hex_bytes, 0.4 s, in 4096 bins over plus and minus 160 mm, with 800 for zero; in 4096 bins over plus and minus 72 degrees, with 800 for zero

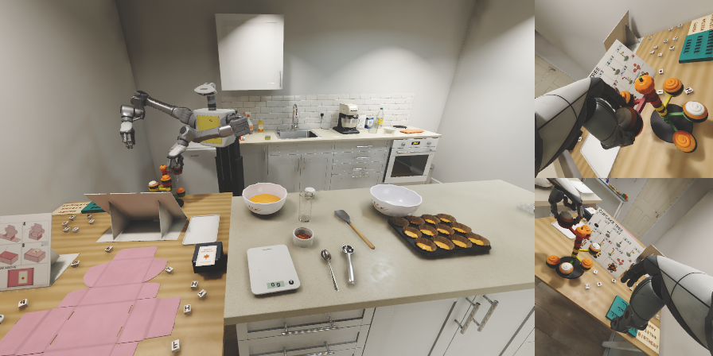R -912 401 1455, 0 100 0, 20 0 -98, 74, tips 11 6 134, 26 95 135, 7 96 135, -11 44 71. L -569 511 1285, 0 100 0, 55 0 83, 44, tips 14 -20 134, 26 -79 135, 7 -80 136, -11 -44 66. Base. Camera 779, 0 41 91, 100 1 0

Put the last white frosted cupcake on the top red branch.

8008008008008008004A08008008008008008008008008008008008007FE7FF8048008008009AF801823807800800800800800800800800800800800800
